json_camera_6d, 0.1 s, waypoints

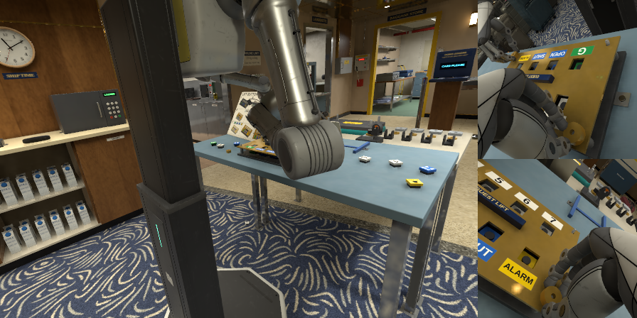R 206 -24 877, 9 94 33, 74 -28 61, 15, tips 16 33 134, 27 65 135, 6 63 135, -11 47 60. L 143 -128 1182, 11 94 33, 0 -33 94, 2, tips 17 -41 133, 24 -65 134, 6 -54 129, -11 -46 60. Base. Camera 1196, -9 -94 -33
{"right": {"position": [0.206, -0.024, 0.877], "rotation": [-0.665, -0.186, 0.724, 0.741, -0.285, 0.608], "gripper": 0.015, "thumb": [0.016, 0.033, 0.134], "index": [0.027, 0.065, 0.135], "middle": [0.006, 0.063, 0.135], "ring": [-0.011, 0.047, 0.060]}, "left": {"position": [0.143, -0.128, 1.182], "rotation": [-0.994, 0.108, 0.037, -0.001, -0.333, 0.943], "gripper": 0.002, "thumb": [0.017, -0.041, 0.133], "index": [0.024, -0.065, 0.134], "middle": [0.006, -0.054, 0.129], "ring": [-0.011, -0.046, 0.060]}, "base": [0.000, 0.000, 0.000]}

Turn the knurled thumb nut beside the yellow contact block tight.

{"right": {"position": [0.207, -0.025, 0.877], "rotation": [-0.473, -0.247, 0.845, 0.875, -0.241, 0.420], "gripper": 0.001, "thumb": [0.018, 0.062, 0.123], "index": [0.023, 0.051, 0.131], "middle": [0.006, 0.055, 0.132], "ring": [-0.011, 0.047, 0.060]}, "left": {"position": [0.137, -0.126, 1.181], "rotation": [-0.968, 0.016, 0.252, 0.231, -0.345, 0.910], "gripper": 0.000, "thumb": [0.020, -0.067, 0.122], "index": [0.023, -0.052, 0.130], "middle": [0.006, -0.053, 0.129], "ring": [-0.011, -0.046, 0.061]}, "base": [0.000, 0.000, 0.001]}
